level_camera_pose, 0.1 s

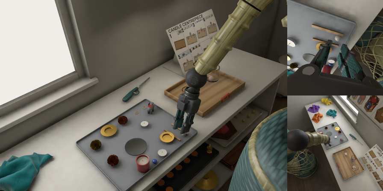R 98 809 808, -27 93 -24, 66 0 -75, 29. Base. Camera 876, -5 61 79, 100 8 0
R524702452473593476566500425029 B500500500

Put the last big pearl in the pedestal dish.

R524703452
